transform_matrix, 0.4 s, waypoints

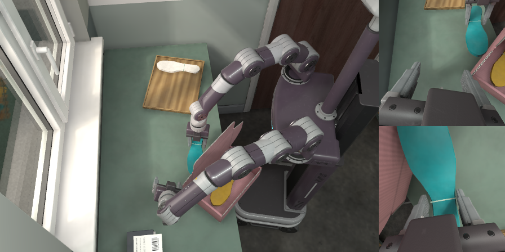R 457 128 135, -1 13 -99, 100 0 -1, 55. L 541 384 254, 19 -71 -68, -96 0 -27, 80. Base. Camera 385 894 1541, 7 -52 -85, -99 -15 0
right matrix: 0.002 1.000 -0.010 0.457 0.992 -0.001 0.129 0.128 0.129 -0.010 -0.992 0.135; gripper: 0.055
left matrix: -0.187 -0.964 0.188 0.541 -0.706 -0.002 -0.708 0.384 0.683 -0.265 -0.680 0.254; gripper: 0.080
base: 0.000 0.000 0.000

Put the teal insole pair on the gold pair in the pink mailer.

right matrix: 0.003 1.000 -0.010 0.462 0.992 -0.001 0.130 0.077 0.130 -0.010 -0.991 0.136; gripper: 0.044
left matrix: -0.040 -0.966 0.256 0.534 -0.729 -0.146 -0.669 0.406 0.683 -0.213 -0.698 0.268
